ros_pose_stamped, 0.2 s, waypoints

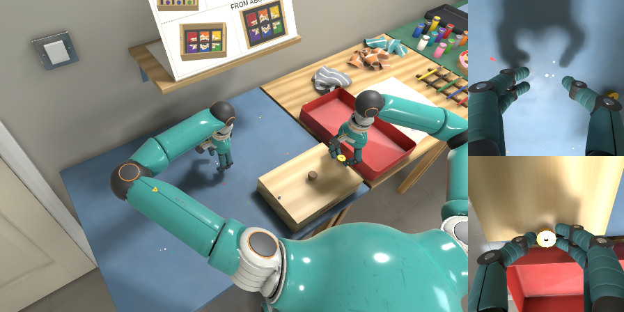R 458 -102 83, 2 0 -100, 87 49 2, 25, tips 0 -22 145, 12 21 147, -12 21 147. L 510 298 35, 11 6 -99, 86 49 13, 45, tips 0 31 146, 12 -31 146, -12 -30 146. Base. Camera -139 320 862, 62 -8 -78, -8 -100 3
right_pose: {position: {x: 0.4582, y: -0.1017, z: 0.0834}, orientation: {x: 0.504, y: 0.863, z: 0.004, w: 0.009}}
right_gripper: {position: 0.0253}
right_thumb: {thumb_x: 0.0000, thumb_y: -0.0217, thumb_z: 0.1451}
right_index: {index_x: 0.0115, index_y: 0.0205, index_z: 0.1468}
right_middle: {middle_x: -0.0115, middle_y: 0.0208, middle_z: 0.1471}
left_pose: {position: {x: 0.5098, y: 0.2983, z: 0.0352}, orientation: {x: 0.500, y: 0.864, z: 0.057, w: 0.033}}
left_gripper: {position: 0.0448}
left_thumb: {thumb_x: 0.0000, thumb_y: 0.0313, thumb_z: 0.1456}
left_index: {index_x: 0.0115, index_y: -0.0307, index_z: 0.1465}
left_middle: {middle_x: -0.0115, middle_y: -0.0305, middle_z: 0.1463}
base: {forward: 0.0000, left: 0.0000, turn_left: 0.000}

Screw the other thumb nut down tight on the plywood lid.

right_pose: {position: {x: 0.4581, y: -0.1020, z: 0.0838}, orientation: {x: 0.504, y: 0.863, z: 0.004, w: 0.009}}
right_thumb: {thumb_x: 0.0000, thumb_y: -0.0225, thumb_z: 0.1452}
right_middle: {middle_x: -0.0115, middle_y: 0.0207, middle_z: 0.1471}
left_pose: {position: {x: 0.5205, y: 0.3075, z: 0.0352}, orientation: {x: 0.500, y: 0.864, z: 0.057, w: 0.033}}
left_gripper: {position: 0.0451}
left_thumb: {thumb_x: 0.0000, thumb_y: 0.0317, thumb_z: 0.1456}
left_index: {index_x: 0.0115, index_y: -0.0311, index_z: 0.1464}
left_middle: {middle_x: -0.0115, middle_y: -0.0314, middle_z: 0.1462}
base: {forward: -0.0003, left: -0.0005, turn_left: 0.000}
